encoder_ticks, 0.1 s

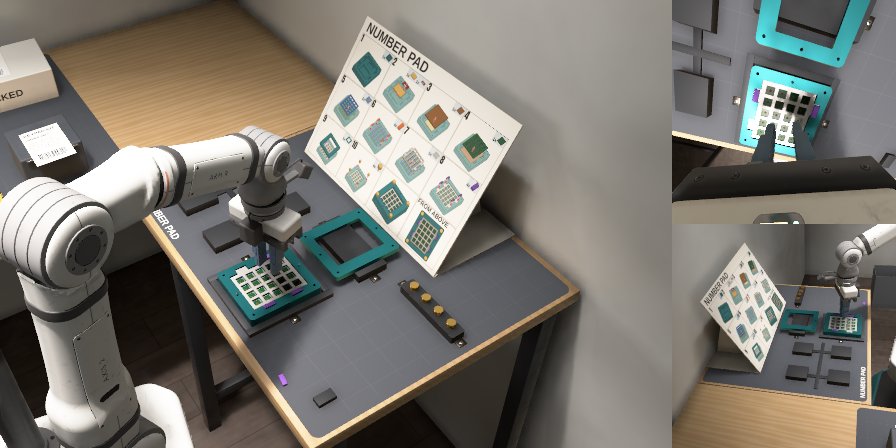R joints -36 -2 118 1 64 3, 362 218 71, -1 1 -100, 53 -85 -1, 22. Torso joints 252. Camera 134 -634 985, 27 67 -69, 93 -38 0
1644,2024,3393,2055,2775,2086,22,252

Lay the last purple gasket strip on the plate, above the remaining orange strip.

1711,1965,3450,2051,2781,1878,24,252
